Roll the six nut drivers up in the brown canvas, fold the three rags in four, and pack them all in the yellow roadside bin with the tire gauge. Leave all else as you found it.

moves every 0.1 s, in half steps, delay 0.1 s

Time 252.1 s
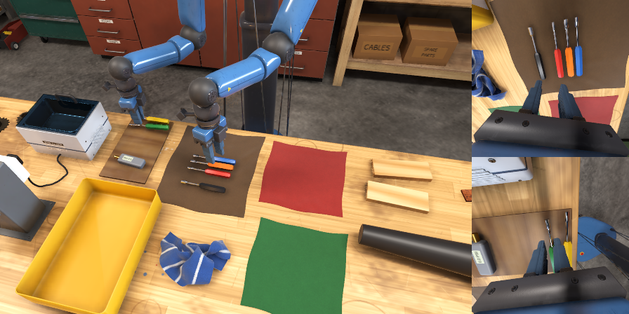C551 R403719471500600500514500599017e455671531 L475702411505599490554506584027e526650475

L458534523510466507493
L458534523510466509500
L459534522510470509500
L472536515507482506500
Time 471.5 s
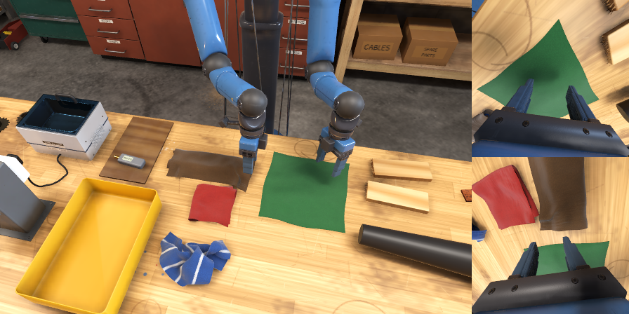C551 R506709407496599487525514596049e480673485 L566716407490598484544490411064e567687490

R546508500508500499500 L518488477505536491500
R545508498505500498500 L518488477505536491497
R545506498505500498500 L516488476503538492500
R544504500505498498500 L516488476502536490496
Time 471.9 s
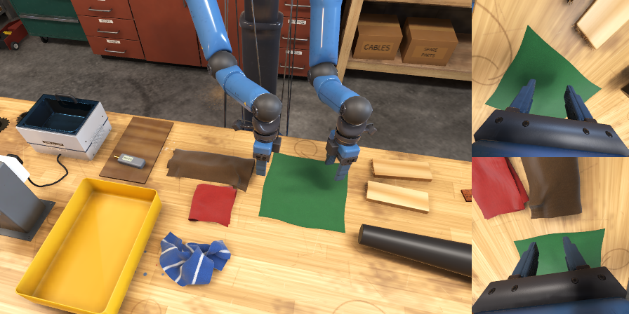C551 R516711406498600492525508596049e485668481 L569713402492599490517491402057e568683481

R526502500504500498500 L518488477502536490500
L517486475503536492497
R500500500 L516486476503536492500
L516488478503534492500
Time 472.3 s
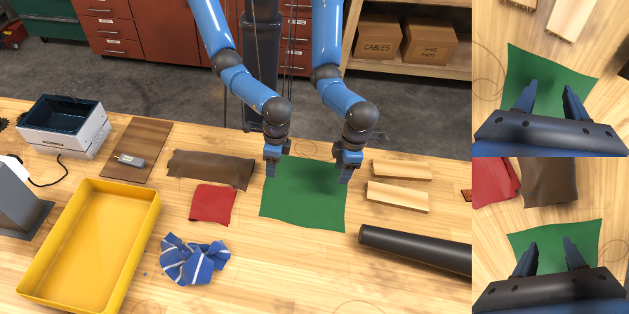C551 R521712406498600495525506597049e487667480 L573710396496600494488493401050e569679474

L510492487502520495500
L503496497501506497500
R501498502 L500500500
hold
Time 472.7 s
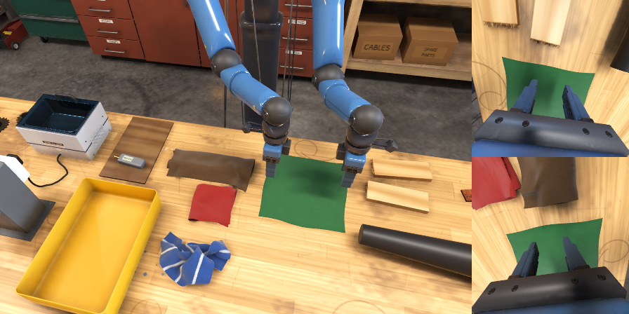C551 R521712406498600495525506597049e487667480 L575709394499600496475495403050e569678471

hold
hold
R499528498502500499500 L499532498502500499500
R498556496505500498500 L499566494504500498500
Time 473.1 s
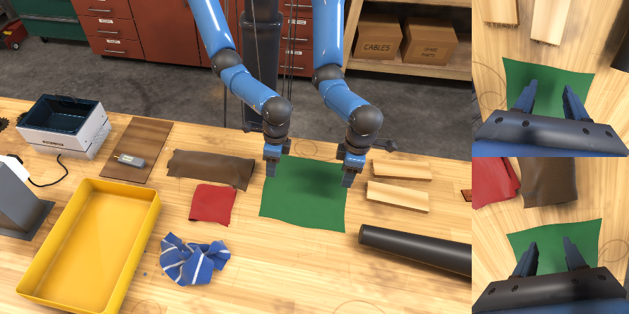C551 R521714406499600495525505597049e487667480 L575712394499600496475496403050e569678472

R498566496508500499500 L499578492506500499500
R500560496506500499500 L498572490506500499500
R499542498 L499550494504500498500
R500522500 L500524500
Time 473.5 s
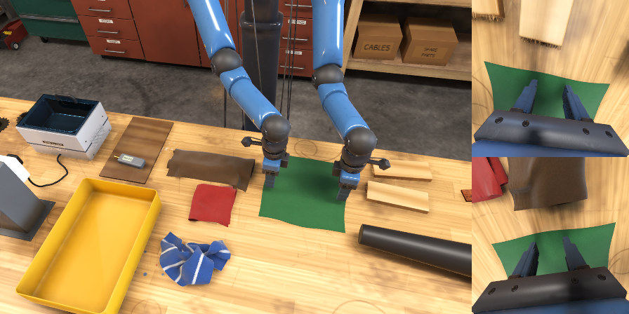C551 R521727405499600500525500597049e487665478 L575727392500600501475501403050e569678471

R499512503 L500510500
R499512503 L499510503
R500512500 L500512500
R499512498 L500512500
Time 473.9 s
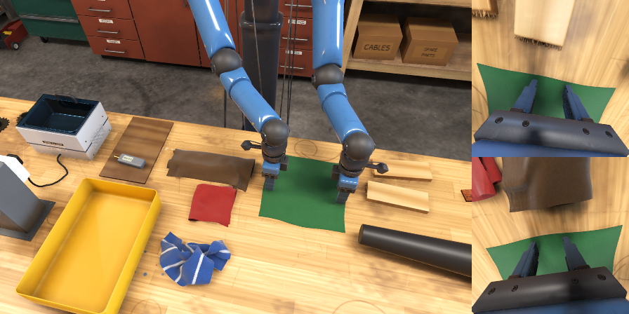C551 R521730406499600500525501597049e487665478 L575730392500600500475500403050e569678471

L500508500
R500504500
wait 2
R500504500500500500496 L500504500500500500494
hold
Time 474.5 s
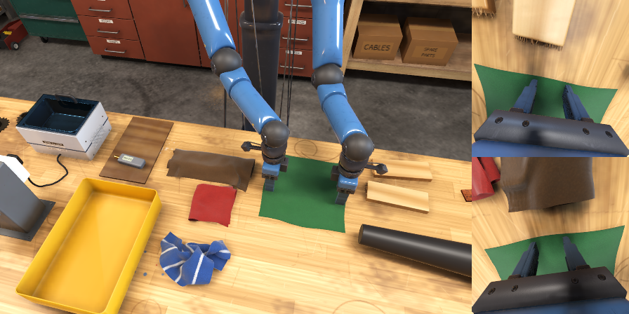C551 R521730405500600500525500597049e487664477 L575730392500600500475500403050e569678471

hold
hold
hold
hold
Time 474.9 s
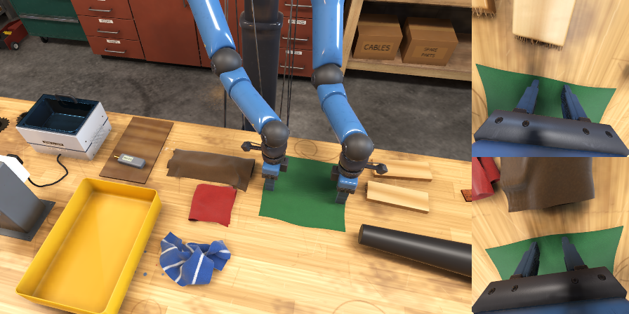C551 R521730405500600500525500597045e487664477 L575730392501600500475500403044e569678471

R500504500500500500495 L500504500501500502495
hold
hold
R500504500500500500496 L500504500500500500496
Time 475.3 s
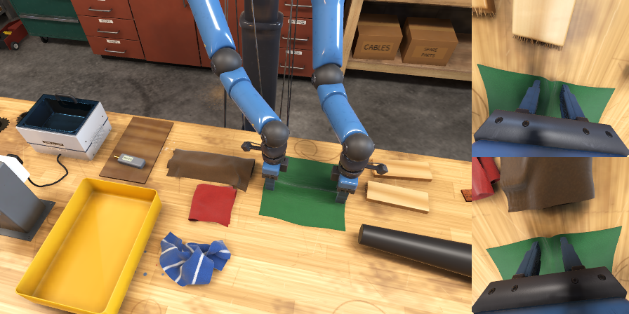C551 R521730405500600500525500597040e487664477 L575730392500600500475500403040e569678471

hold
hold
R500504500500500500495 L500504500502500499495
hold
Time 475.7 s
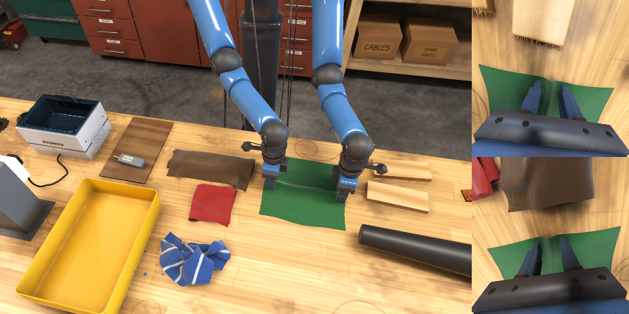C551 R521730405500600500525500597031e487664477 L575730392500600500475500403031e569678471

hold
R498504501500500500496 L500504500500500500496
hold
hold
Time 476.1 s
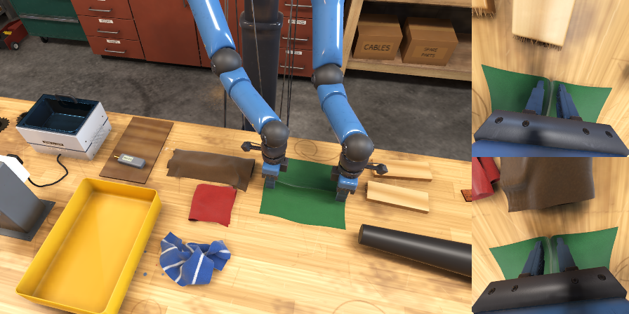C551 R521730405500600500525500597027e487664477 L575730392501600500475500403027e569678471

R500504500500500500495 L501504502500500500495
hold
hold
R500504500500500500495 L500504500501500502495
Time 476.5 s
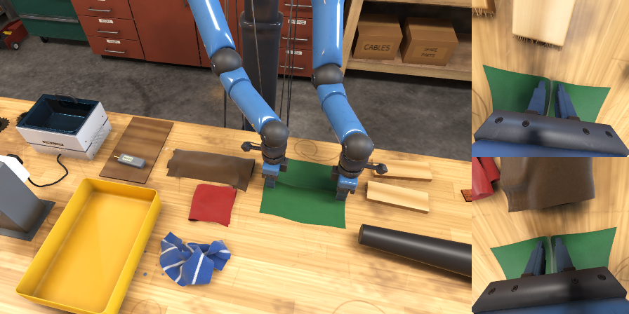C551 R521730405500600500525500597022e487664477 L575730392501600500475500403022e569678471

hold
hold
R500504500500500500496 L500504500502500499496
hold
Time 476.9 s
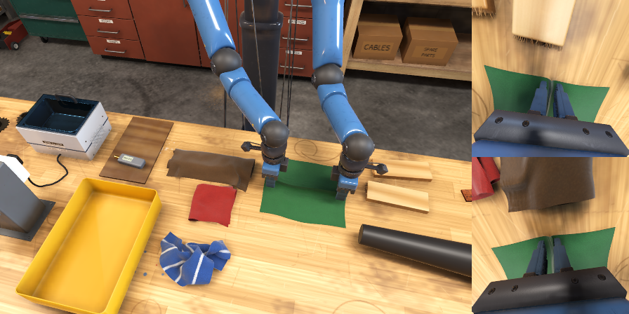C551 R521730405500600500525500597014e487664477 L575730392500600500475500403013e569678471

hold
R498504501500500500493 L501504502500500500493
R498504501500500500493 L501504502500500500493
R500504500500500500495 L500504500500500500495
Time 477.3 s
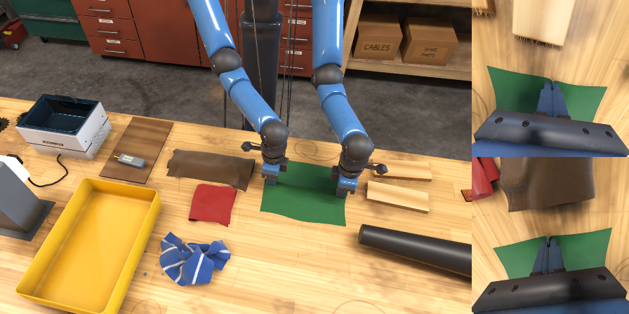C551 R521730405500600499525501597004e487665478 L575730392500600500475500403003e569678471

hold
hold
hold
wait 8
R500484500496500502500 L500484500496500502500
